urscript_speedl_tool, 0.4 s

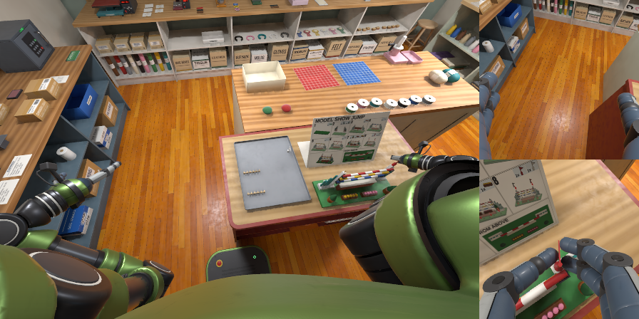R 749 728 437, 28 78 55, 94 -10 -34, 1, tips 0 -10 145, 12 9 147, -12 8 147. L -456 495 252, -27 58 77, 95 0 33, 126, tips 0 75 145, 12 -74 147, -12 -74 147. Base. Camera 954, 0 86 51, 100 0 0

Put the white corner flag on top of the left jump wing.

speedl(in_tool([0.000, 0.000, 0.000, 0.00, 0.00, 0.00]), a=5) # right
rq_move(212) # right
set_thumb([0.000, -0.020, 0.000]) # right
set_index([0.000, 0.019, 0.000]) # right
set_middle([0.000, 0.021, 0.000]) # right
speedl(in_tool([0.000, 0.000, 0.000, 0.00, 0.00, 0.00]), a=5) # left
rq_move(0) # left
set_thumb([0.000, 0.000, 0.000]) # left
set_index([0.000, 0.000, 0.000]) # left
set_middle([0.000, 0.000, 0.000]) # left
set_base([0.000, 0.000, 0.000])
